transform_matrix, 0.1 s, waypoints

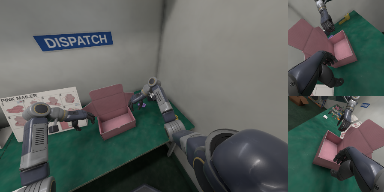R 567 -172 924, 2 12 -99, 17 98 12, 27, tips 15 26 124, 21 67 125, 4 68 125, -13 69 122, -28 70 109. L 554 155 934, 1 -1 -100, -29 96 -1, 58, tips 15 -10 125, 21 -83 125, 4 -83 125, -12 -85 122, -27 -86 109. Base. Camera 112 -34 1455, 69 -31 -65, -41 -91 0
right matrix: -0.986 0.166 0.016 0.567 0.167 0.979 0.116 -0.172 0.004 0.117 -0.993 0.924; gripper: 0.027; thumb: 0.015 0.026 0.124; index: 0.021 0.067 0.125; middle: 0.004 0.068 0.125; ring: -0.013 0.069 0.122; little: -0.028 0.070 0.109
left matrix: -0.958 -0.286 0.007 0.554 -0.286 0.958 -0.006 0.155 -0.005 -0.008 -1.000 0.934; gripper: 0.058; thumb: 0.015 -0.010 0.125; index: 0.021 -0.083 0.125; middle: 0.004 -0.083 0.125; ring: -0.012 -0.085 0.122; little: -0.027 -0.086 0.109
base: 0.000 0.000 0.000

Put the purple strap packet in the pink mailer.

right matrix: -0.974 0.225 0.014 0.565 0.225 0.969 0.104 -0.184 0.010 0.105 -0.994 0.927; little: -0.028 0.070 0.110
left matrix: -0.929 -0.371 0.006 0.543 -0.371 0.929 -0.004 0.179 -0.004 -0.006 -1.000 0.932; gripper: 0.060; thumb: 0.015 -0.009 0.125; index: 0.021 -0.084 0.125; middle: 0.004 -0.084 0.125; little: -0.027 -0.087 0.109
